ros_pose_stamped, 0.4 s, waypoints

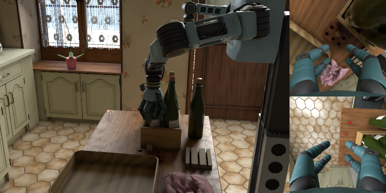R 308 -441 393, 0 0 -100, -10 99 0, 33, tips 19 -25 131, 19 25 131, -19 25 131, -19 -25 131. L 417 93 192, 0 1 -100, -72 -69 0, 38, tips 19 27 131, 19 -27 131, -19 -26 131, -19 27 131. Base. Camera 245 1291 724, 16 -93 -34, -98 -17 1
right_pose: {position: {x: 0.3082, y: -0.4406, z: 0.3931}, orientation: {x: -0.051, y: 0.999, z: 0.000, w: 0.001}}
right_gripper: {position: 0.0332}
right_thumb: {thumb_x: 0.0188, thumb_y: -0.0246, thumb_z: 0.1311}
right_index: {index_x: 0.0186, index_y: 0.0249, index_z: 0.1310}
right_middle: {middle_x: -0.0186, middle_y: 0.0247, middle_z: 0.1310}
right_ring: {ring_x: -0.0186, ring_y: -0.0248, ring_z: 0.1309}
left_pose: {position: {x: 0.4168, y: 0.0928, z: 0.1925}, orientation: {x: -0.920, y: 0.393, z: 0.003, w: 0.004}}
left_gripper: {position: 0.0376}
left_thumb: {thumb_x: 0.0187, thumb_y: 0.0267, thumb_z: 0.1312}
left_index: {index_x: 0.0186, index_y: -0.0271, index_z: 0.1308}
left_middle: {middle_x: -0.0186, middle_y: -0.0264, middle_z: 0.1309}
left_ring: {ring_x: -0.0186, ring_y: 0.0267, ring_z: 0.1312}
base: {forward: 0.0000, left: 0.0000, turn_left: 0.000}

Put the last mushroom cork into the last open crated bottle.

right_pose: {position: {x: 0.3081, y: -0.4408, z: 0.3929}, orientation: {x: -0.051, y: 0.999, z: 0.000, w: 0.001}}
right_gripper: {position: 0.0329}
right_thumb: {thumb_x: 0.0189, thumb_y: -0.0254, thumb_z: 0.1312}
right_index: {index_x: 0.0186, index_y: 0.0252, index_z: 0.1308}
right_middle: {middle_x: -0.0186, middle_y: 0.0253, middle_z: 0.1306}
right_ring: {ring_x: -0.0186, ring_y: -0.0253, ring_z: 0.1309}
left_pose: {position: {x: 0.4176, y: 0.0925, z: 0.0368}, orientation: {x: -0.906, y: 0.423, z: -0.001, w: 0.000}}
left_index: {index_x: 0.0186, index_y: -0.0268, index_z: 0.1308}
left_middle: {middle_x: -0.0186, middle_y: -0.0268, middle_z: 0.1309}
left_ring: {ring_x: -0.0186, ring_y: 0.0271, ring_z: 0.1313}
